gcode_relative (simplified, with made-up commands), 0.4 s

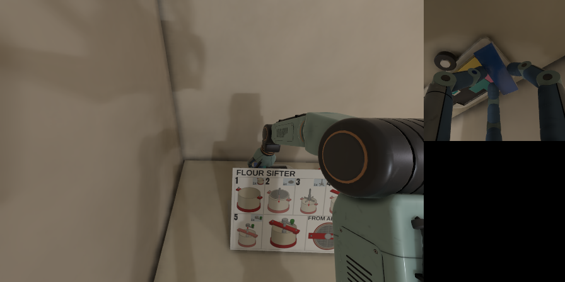R 565 -23 85, 22 -1 -97, 91 35 21, 28, tips 0 -20 145, 26 14 147, -15 7 146. Base. Camera 63 210 628, 80 0 -60, 0 -100 0

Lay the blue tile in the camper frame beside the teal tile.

G91 G1 X26.6 Y-36.4 Z-0.7 A-7.9 B2.4 C28.6 S13.6
